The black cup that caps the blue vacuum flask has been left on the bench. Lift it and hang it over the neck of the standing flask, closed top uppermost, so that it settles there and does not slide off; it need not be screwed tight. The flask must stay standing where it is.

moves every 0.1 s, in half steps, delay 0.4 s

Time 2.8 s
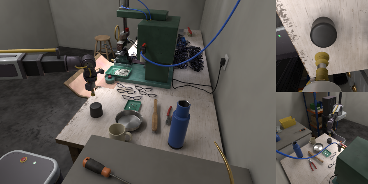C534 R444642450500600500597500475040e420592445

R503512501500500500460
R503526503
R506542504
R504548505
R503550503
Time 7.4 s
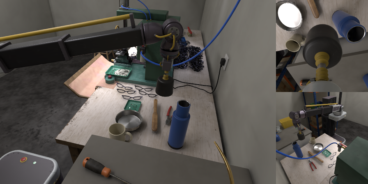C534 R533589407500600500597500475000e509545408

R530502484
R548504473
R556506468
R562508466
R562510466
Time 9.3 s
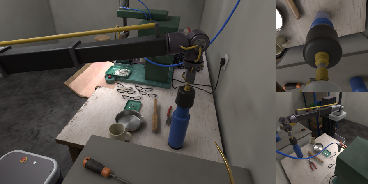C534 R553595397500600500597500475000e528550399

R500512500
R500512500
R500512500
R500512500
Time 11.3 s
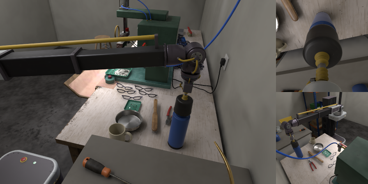C534 R553606397500600500597500475000e528560399

R500508500
R500508500
R500500500
hold
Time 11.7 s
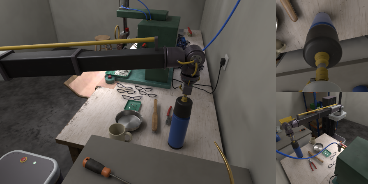C534 R553608397500600500597500475000e528562399

hold
hold
hold
hold
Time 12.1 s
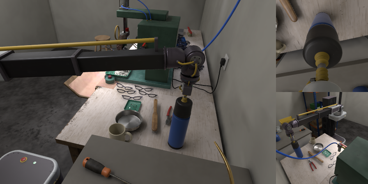C534 R553609397500600500597500475000e528563399

R500500500500500500530
hold
hold
hold
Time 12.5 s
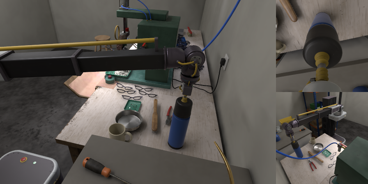C534 R553609397500600500597500475000e528563399

hold
hold
hold
hold
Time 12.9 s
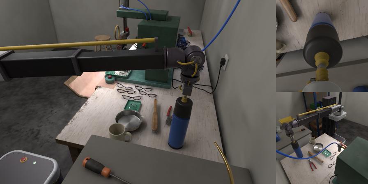C534 R553609397500600500597500475040e528563399

R500494500
R498482501
R497466499
R496450500
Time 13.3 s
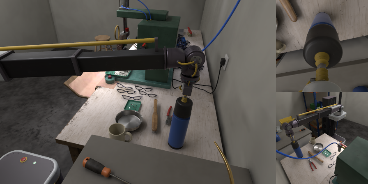C534 R553609397500600500597500475040e528563399

R485440501
R463432503
R442434505
R430450507
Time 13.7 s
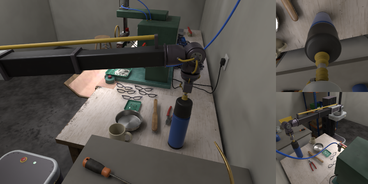C534 R552606397500600500597500475040e528560399

R434468508
R445480506
R463488503
R481494501
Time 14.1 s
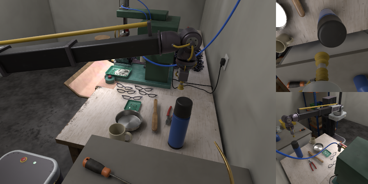C534 R545592397500600500597500475040e522549399

hold
hold
hold
hold
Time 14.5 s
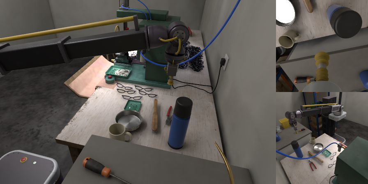C534 R535589398500600500597500475040e511545400

hold
hold
hold
hold
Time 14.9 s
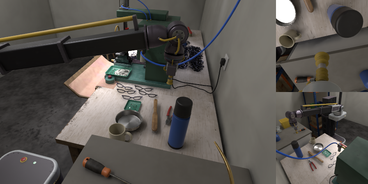C534 R535588398500600500597500475040e511545400

hold
hold
hold
hold
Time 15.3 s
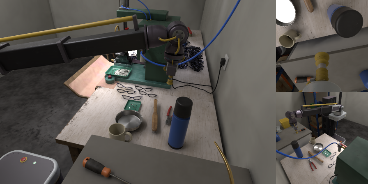C534 R535589398500600500597500475040e511545400

done
